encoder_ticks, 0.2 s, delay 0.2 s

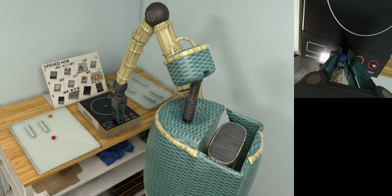R joints 146 8 -1 130 -20 -17 33, 556 -264 94, -1 0 -100, -34 -94 0, 18. Torso joints 683. Base. Camera -215 926 1233, 37 -74 -57, -86 -50 10
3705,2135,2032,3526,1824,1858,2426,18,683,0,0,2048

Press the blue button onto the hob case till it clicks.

3721,2137,2033,3527,1827,1844,2424,0,684,0,0,2048
